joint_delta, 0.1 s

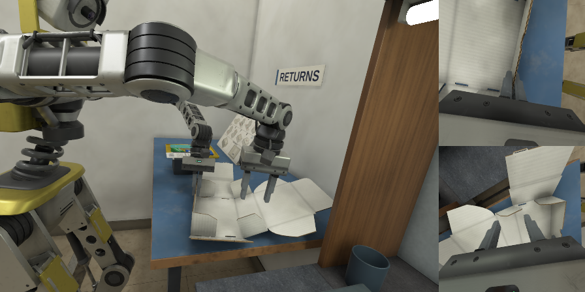R joints 98 17 -113 63 -69 76 -47, 547 -109 922, -6 5 -100, -100 5 7, 51. L joints 83 39 -110 105 89 -49 -29, 399 83 823, -2 -35 -94, -100 4 1, 3. Torso joints 411. Base. Camera 390 -602 1174, 10 96 -25, 99 -8 10

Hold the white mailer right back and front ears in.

R467481496468490481484519 L501496499497502494502497 B500500500
